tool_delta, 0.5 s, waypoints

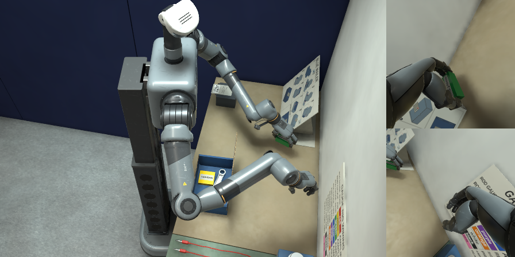R 378 1302 773, 0 100 0, 94 0 35, 32, tips 17 23 123, 26 71 125, 6 71 125, -15 71 121. L 411 1512 1179, 15 97 19, -81 1 59, 71, tips 16 -6 124, 28 -94 125, 6 -94 124, -13 -41 58. Base. Camera 2406, -2 77 64, 100 2 0

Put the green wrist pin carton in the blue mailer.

R500500500500500500501t500500500i500501500m500501500r500500500 L546618469504501519485t501486500i500506501m500508499r500500499 B500500500
